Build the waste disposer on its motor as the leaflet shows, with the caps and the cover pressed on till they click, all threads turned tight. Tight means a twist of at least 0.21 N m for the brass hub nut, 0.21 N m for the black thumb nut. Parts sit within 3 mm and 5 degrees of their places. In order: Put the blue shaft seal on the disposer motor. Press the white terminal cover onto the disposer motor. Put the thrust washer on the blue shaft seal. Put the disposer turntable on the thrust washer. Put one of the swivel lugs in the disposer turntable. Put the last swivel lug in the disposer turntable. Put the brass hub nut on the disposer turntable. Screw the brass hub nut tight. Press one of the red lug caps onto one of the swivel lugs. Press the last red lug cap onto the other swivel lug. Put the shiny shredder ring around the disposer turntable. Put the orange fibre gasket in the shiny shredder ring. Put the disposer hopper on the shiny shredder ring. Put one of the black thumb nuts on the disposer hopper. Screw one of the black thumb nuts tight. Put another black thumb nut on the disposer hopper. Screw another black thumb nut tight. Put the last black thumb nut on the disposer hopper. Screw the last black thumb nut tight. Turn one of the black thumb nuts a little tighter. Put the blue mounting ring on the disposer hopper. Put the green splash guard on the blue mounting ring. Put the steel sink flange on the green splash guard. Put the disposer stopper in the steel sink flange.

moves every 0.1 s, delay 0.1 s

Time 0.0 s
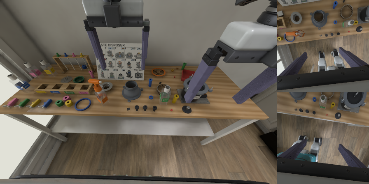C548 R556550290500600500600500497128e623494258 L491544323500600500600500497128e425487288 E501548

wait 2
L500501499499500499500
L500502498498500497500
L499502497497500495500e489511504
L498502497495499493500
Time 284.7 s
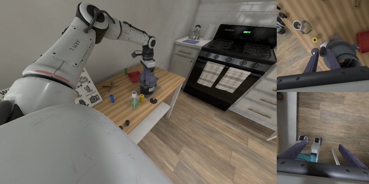C542 R582552237500600500571500429128e609496167 L518598390500600500468500595035e467506340 E545542

L500500500500500500465
hold
hold
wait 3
L501500499500512500500
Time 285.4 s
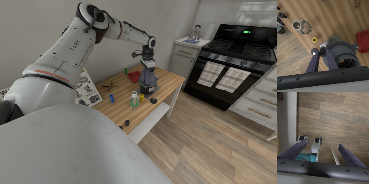C542 R582552237500600500571500429128e609496167 L518597390500600500468500595026e467506340 E545542

L501500499500533500500
L501500499500548499500
L500500499500552499500
L500500499500553500500
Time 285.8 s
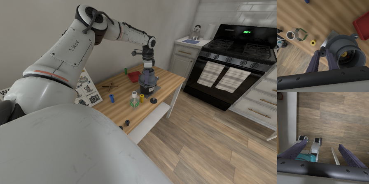C542 R582552237500600500571500429128e609496167 L518598390500600500510500599026e466508341 E545542

L501500499500553500500
L501500500500552500500
L501500500500552500500
L501500500500552500500
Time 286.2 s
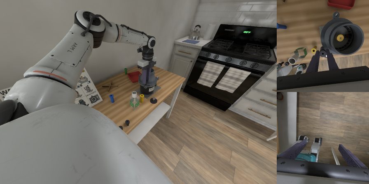C542 R582552237500600500571500429128e609496167 L518598390500600500579500562026e464510342 E545542

L501500500500552500500
L501500500500552500500
L501500500500552500500
L501499500500552500500
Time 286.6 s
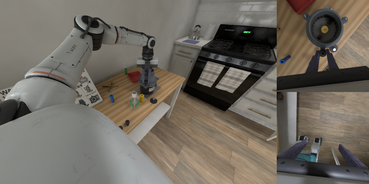C542 R582552237500600500571500429128e609496167 L518598390500600500600500497026e462513343 E545542

L501499500500552500500
L501499500500552500500
L501499500500552499500e500499500
L501499500500552499500
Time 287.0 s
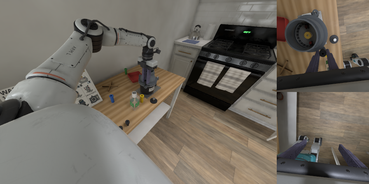C542 R582552237500600500571500429128e609496167 L518598390500600500560500420026e461515344 E545542

L501499500500553500500e500499499
L502499499500553500500
L502499499500552500500e500499499
L501499499500552499500
